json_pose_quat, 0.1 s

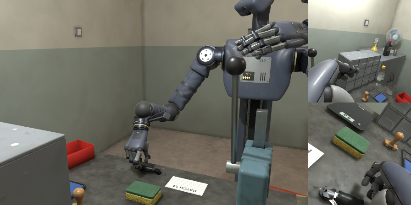R 580 -326 23, 2 15 -99, 100 6 3, 26, tips 16 18 106, 17 75 107, 6 44 74, -10 40 66, -22 39 59. L 607 22 451, -11 -81 -57, -90 33 -29, 96, tips 15 12 123, 21 -106 124, 4 -106 125, -13 -107 122, -28 -104 102. Camera 1345 93 473, -88 -43 -23, -44 90 -1
{"right": {"position": [0.580, -0.326, 0.023], "rotation": [0.045, -0.681, -0.728, -0.062], "gripper": 0.026, "thumb": [0.016, 0.018, 0.106], "index": [0.017, 0.075, 0.107], "middle": [0.006, 0.044, 0.074], "ring": [-0.010, 0.040, 0.066], "little": [-0.022, 0.039, 0.059]}, "left": {"position": [0.607, 0.022, 0.451], "rotation": [0.288, 0.452, -0.763, 0.362], "gripper": 0.096, "thumb": [0.015, 0.012, 0.123], "index": [0.021, -0.106, 0.124], "middle": [0.004, -0.106, 0.125], "ring": [-0.013, -0.107, 0.122], "little": [-0.028, -0.104, 0.102]}}

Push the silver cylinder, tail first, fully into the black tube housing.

{"right": {"position": [0.578, -0.319, 0.026], "rotation": [-0.010, -0.686, -0.728, -0.004], "thumb": [0.016, 0.018, 0.107], "little": [-0.021, 0.039, 0.060]}}
